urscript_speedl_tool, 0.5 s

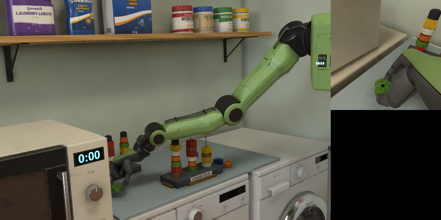R -189 458 1192, -22 89 -40, -87 0 49, 18, tips 15 23 124, 15 67 126, 7 44 65, -10 42 58. Base. Camera 508, -1 17 99, 100 5 0

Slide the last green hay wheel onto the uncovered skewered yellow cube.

speedl(in_tool([0.040, -0.151, -0.142, -0.04, 0.02, -0.20]), a=5)
rq_move(248)
set_thumb([0.000, 0.000, 0.000])
set_index([0.000, 0.000, 0.000])
set_middle([0.000, 0.002, -0.004])
set_ring([0.000, 0.002, -0.003])
set_base([0.000, 0.000, 0.000])
